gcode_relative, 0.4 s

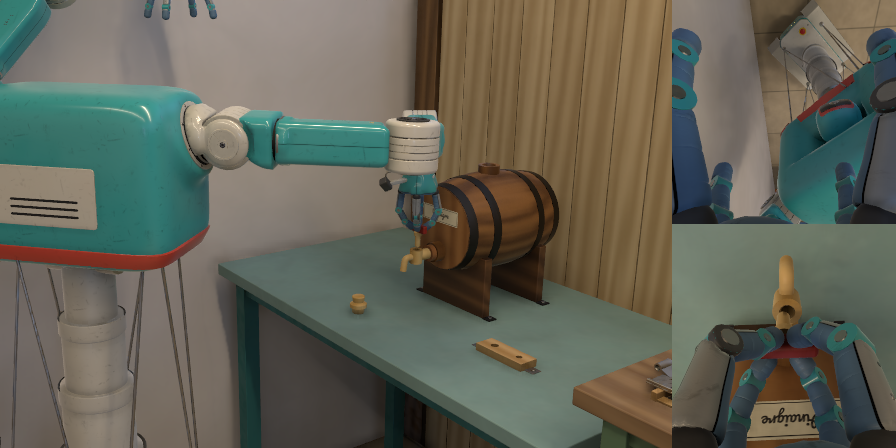R 367 -572 210, 6 -1 -100, 100 3 6, 11, tips 0 -10 122, 12 0 121, 0 15 123, -16 0 122. L 350 -58 641, 0 0 -100, 0 -100 0, 126, tips 0 73 123, 73 0 123, 0 -73 123, -73 0 123. Base. Camera -1355 -784 705, 94 21 -28, 22 -97 1

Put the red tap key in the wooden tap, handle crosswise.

T1 G91 G1 X2.5 Y2.7 Z-8.7 A0.0 B-0.6 C0.0 S0.0
T1 M100 (thumb) 0.0 -1.0 1.0
T1 M100 (index) 0.0 1.0 1.0
